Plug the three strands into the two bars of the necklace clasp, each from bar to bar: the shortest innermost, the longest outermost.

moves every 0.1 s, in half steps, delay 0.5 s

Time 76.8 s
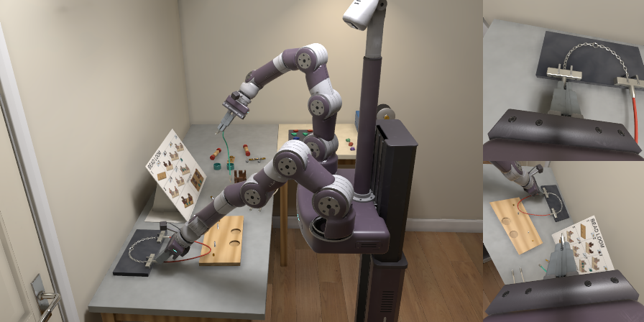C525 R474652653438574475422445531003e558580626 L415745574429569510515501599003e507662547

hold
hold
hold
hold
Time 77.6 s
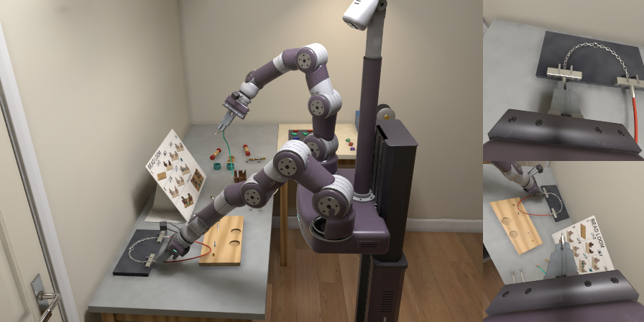C525 R474652653438574475422445531003e558580626 L415745574429569510515501599003e507662547

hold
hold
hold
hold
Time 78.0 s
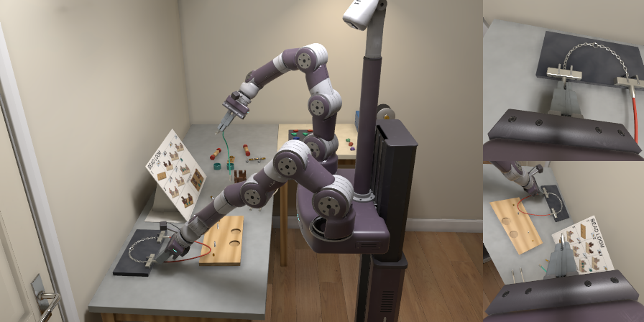C525 R474652653438574475422445531003e558580626 L415745574429569510515501599003e507662547

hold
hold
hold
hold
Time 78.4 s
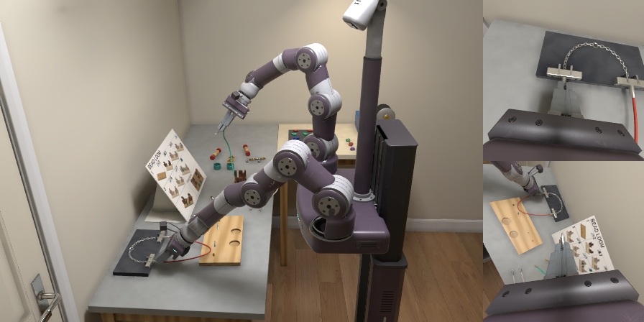C525 R474652653438574475422445531003e558580626 L415745574429569510515501599003e507662547

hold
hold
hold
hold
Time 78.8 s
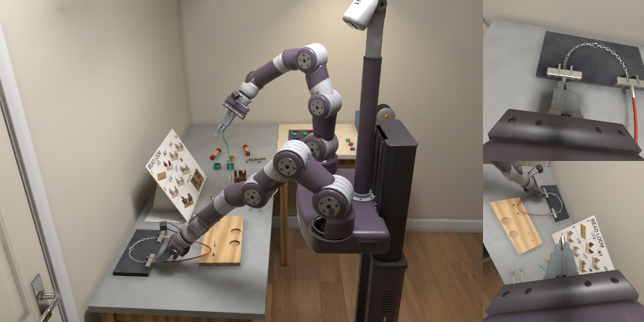C525 R474652653438574475422445531003e558580626 L415745574429569510515501599003e507662547

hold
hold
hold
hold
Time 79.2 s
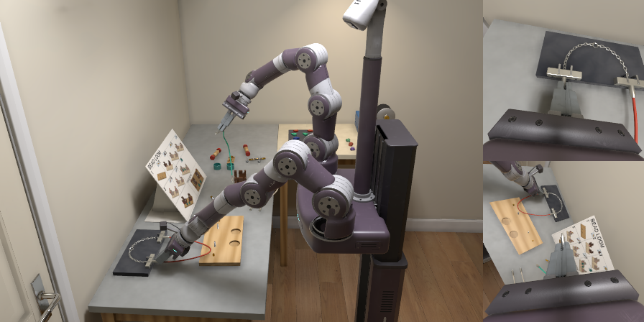C525 R474652653438574475422445531003e558580626 L415745574429569510515501599003e507662547

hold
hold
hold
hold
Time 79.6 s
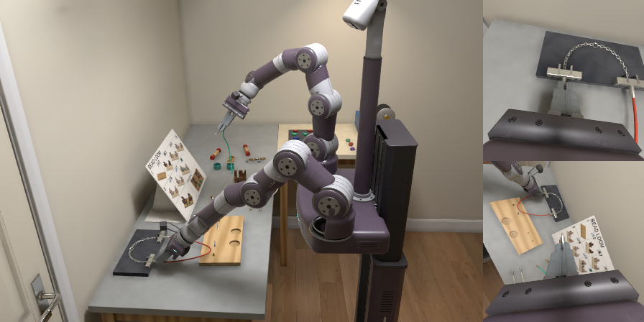C525 R474652653438574475422445531003e558580626 L415745574429569510515501599003e507662547

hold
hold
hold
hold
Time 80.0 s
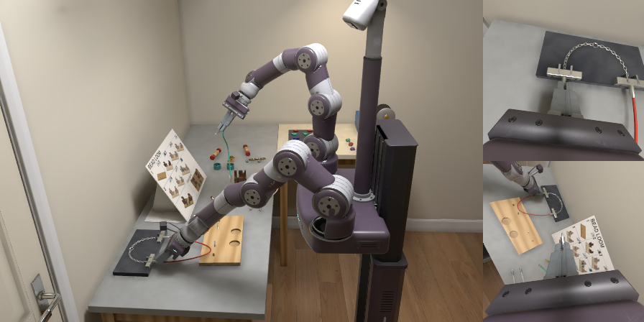C525 R474652653438574475422445531003e558580626 L415745574429569510515501599003e507662547

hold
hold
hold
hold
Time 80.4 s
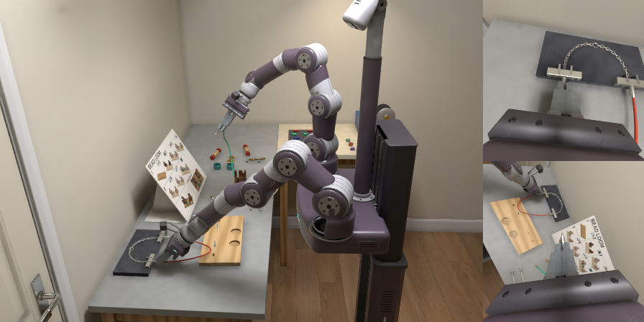C525 R474652653438574475422445531003e558580626 L415745574429569510515501599003e507662547

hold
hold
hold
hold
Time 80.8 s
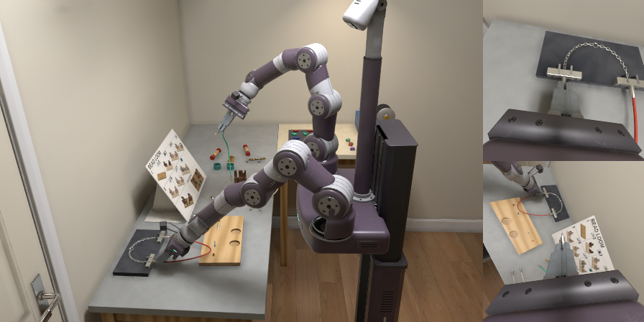C525 R474652653438574475422445531003e558580626 L415745574429569510515501599003e507662547

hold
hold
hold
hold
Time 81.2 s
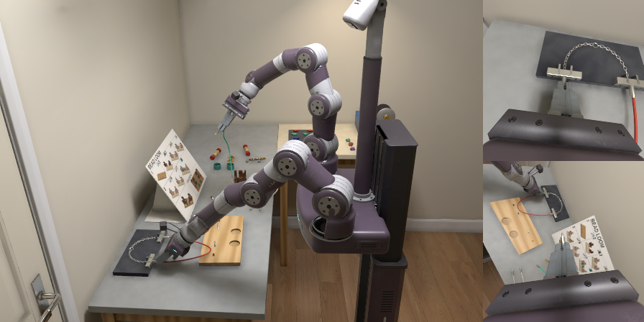C525 R474652653438574475422445531003e558580626 L415745574429569510515501599003e507662547

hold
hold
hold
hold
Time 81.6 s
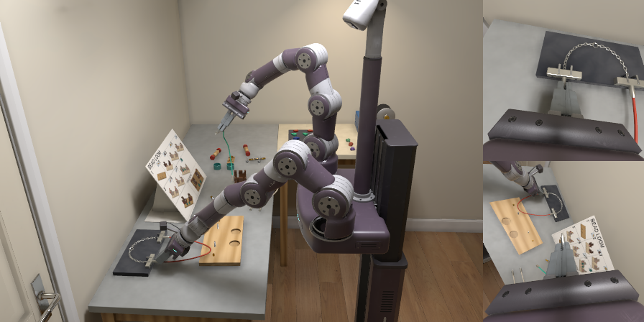C525 R474652653438574475422445531003e558580626 L415745574429569510515501599003e507662547

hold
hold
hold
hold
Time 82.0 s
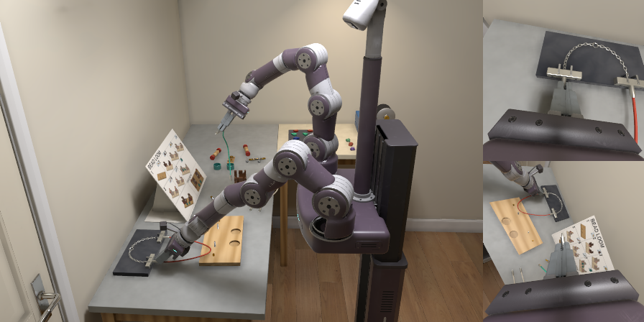C525 R474652653438574475422445531003e558580626 L415745574429569510515501599003e507662547

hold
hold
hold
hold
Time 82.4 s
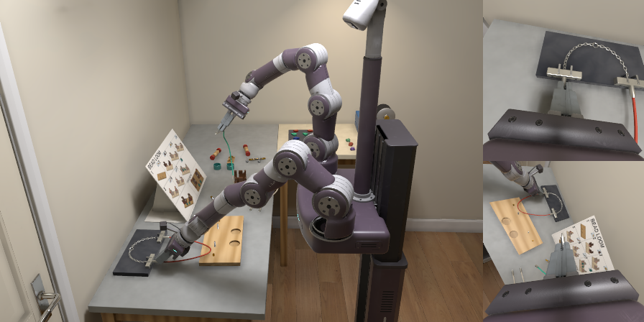C525 R474652653438574475422445531003e558580626 L415745574429569510515501599003e507662547

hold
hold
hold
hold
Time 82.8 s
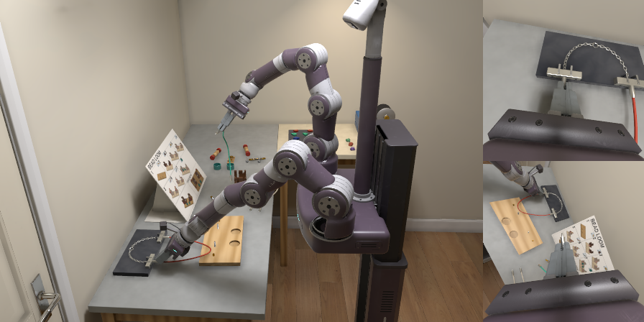C525 R474652653438574475422445531003e558580626 L415745574429569510515501599003e507662547

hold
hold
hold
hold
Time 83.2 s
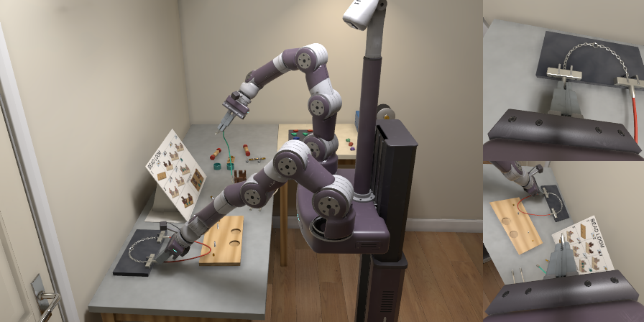C525 R474652653438574475422445531003e558580626 L415745574429569510515501599003e507662547

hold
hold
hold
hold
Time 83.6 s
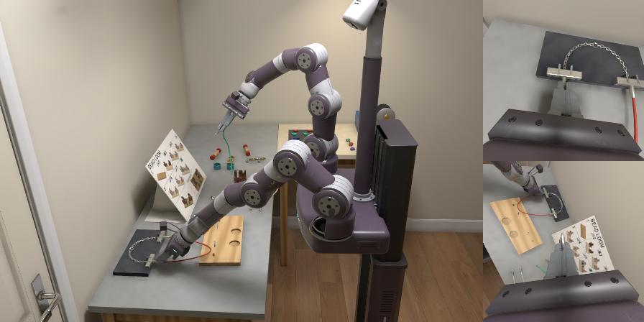C525 R474652653438574475422445531003e558580626 L415745574429569510515501599003e507662547

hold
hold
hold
R497498490 L504496500500500500510
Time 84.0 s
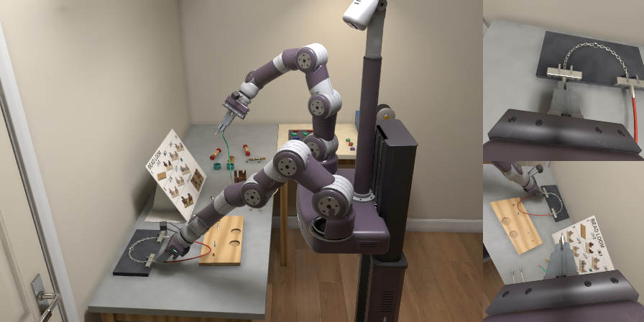C525 R474652653438574475422445531003e558580626 L415745574429569510515501599003e507662547

R488498479
R479500468500502500500 Le494492503
R474502460498504498500 L500494498
R467504455494508497500 L500476498
